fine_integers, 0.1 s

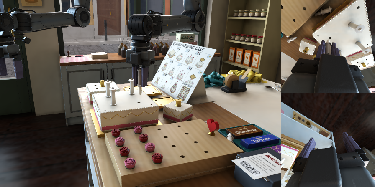R 508 -332 946, 0 0 -100, 0 -100 0, 94. L 343 186 939, 0 0 -100, 2 -100 0, 23. Base. Camera 1091 589 1182, -84 -45 -32, -47 88 0
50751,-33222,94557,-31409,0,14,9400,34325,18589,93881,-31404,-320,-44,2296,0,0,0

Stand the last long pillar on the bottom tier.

50794,-33215,94574,-31410,1,-1,9400,33994,17735,92981,-31451,-302,-32,97,0,-8,0
